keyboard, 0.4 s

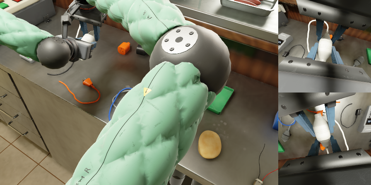R -170 494 757, -6 98 17, -94 -11 33, 35. L -182 505 726, 24 44 87, 94 12 -32, 41. Camera 698, 0 72 69, 100 0 0

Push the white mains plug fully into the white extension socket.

R> w1 x10 L> x10
